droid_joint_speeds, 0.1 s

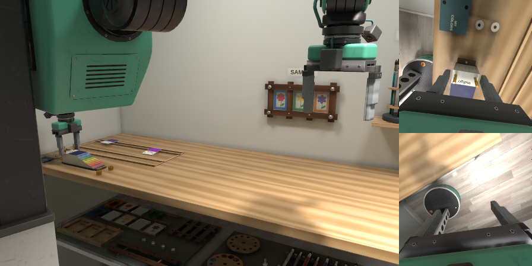R joints -1 125 -20 132 -73 53 -151, 362 -449 321, 0 0 -100, 0 -100 0, 110. L joints 55 104 -109 110 76 -38 -60, 232 616 57, 1 0 -100, 95 31 1, 67. Torso joints 822. Base. Camera -257 -757 424, 64 73 -22, 75 -66 -1

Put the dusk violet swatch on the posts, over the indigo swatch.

[0.01, 0.00, -0.02, 0.00, 0.00, 0.00, -0.01, 0.00, 0.01, 0.20, 0.18, 0.16, 0.11, -0.19, -0.13, 0.39, 0.000, 0.000, 0.000, 0.00]
